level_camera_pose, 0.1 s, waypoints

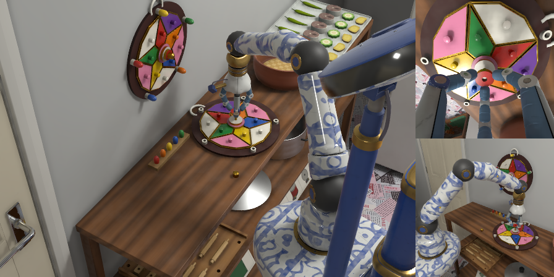R 93 1260 1506, 0 100 -1, 2 1 100, 28, tips 0 -23 146, 19 12 146, -18 10 146. Base. Camera 2179, 0 68 73, 100 0 0
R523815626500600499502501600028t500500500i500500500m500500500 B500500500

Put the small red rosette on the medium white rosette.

R524817627500600500502500600014t500503499i496498499m504498499
